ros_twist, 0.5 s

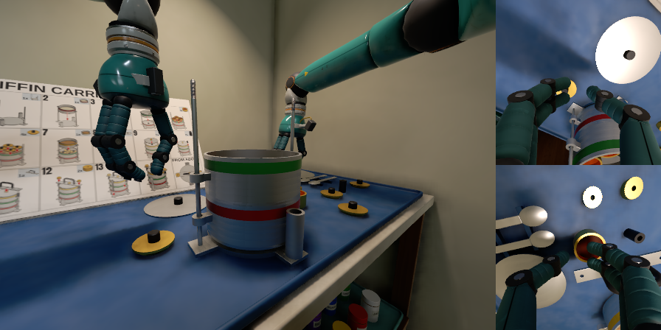R 645 -349 64, -1 10 -99, -9 99 10, 22, tips 0 -20 146, 12 19 147, -12 19 146. L 489 11 106, 0 0 -100, 70 -71 0, 20, tips 0 19 146, 12 -18 147, -12 -19 146. Base. Head -22 9. Camera 187 -34 152, 92 -36 -16, -37 -93 0

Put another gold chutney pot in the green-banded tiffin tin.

right_twist: {linear: {x: 0.001, y: 0.000, z: -0.042}, angular: {x: 0.00, y: 0.00, z: 0.00}}
right_gripper: {position: 0.022}
right_thumb: {thumb_x: 0.000, thumb_y: 0.000, thumb_z: 0.000}
right_index: {index_x: 0.000, index_y: 0.000, index_z: 0.000}
right_middle: {middle_x: 0.000, middle_y: 0.000, middle_z: 0.000}
left_twist: {linear: {x: 0.000, y: 0.000, z: 0.000}, angular: {x: 0.00, y: 0.00, z: 0.00}}
left_gripper: {position: 0.021}
left_thumb: {thumb_x: 0.000, thumb_y: 0.000, thumb_z: 0.000}
left_index: {index_x: 0.000, index_y: 0.000, index_z: 0.000}
left_middle: {middle_x: 0.000, middle_y: 0.000, middle_z: 0.000}
cmd_vel: {linear: {x: 0.000, y: 0.000}, angular: {z: 0.000}}
head: {pan: 0.00, tilt: 0.00}
